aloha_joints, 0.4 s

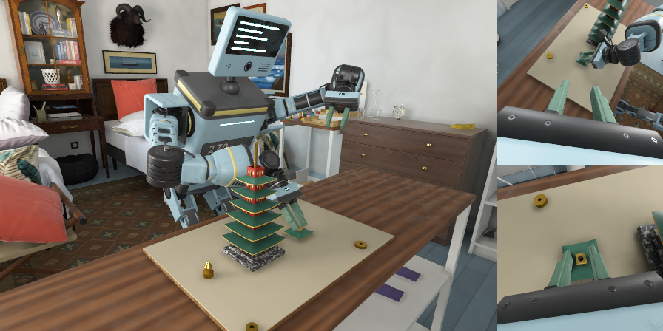R joints 108 33 -91 111 -145 78 81, 591 -106 45, 67 3 -74, 6 -100 1, 29. L joints 144 49 -91 103 -60 62 -15, 533 122 313, 23 -63 -74, -94 -35 0, 37. Torso joints 362. Base. Camera 1113 -774 477, -72 64 -29, 66 75 2
[2.516, 0.851, -1.589, 1.789, -1.052, 1.085, -0.264, 0.34, 1.878, 0.571, -1.594, 1.930, -2.526, 1.353, 1.411, 0.26, 0.362, 0.000, 0.000, 0.000]

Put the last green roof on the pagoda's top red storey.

[2.516, 0.851, -1.588, 1.789, -1.052, 1.085, -0.264, 0.34, 1.876, 0.572, -1.594, 1.929, -2.528, 1.352, 1.411, 0.20, 0.362, 0.000, 0.000, 0.000]
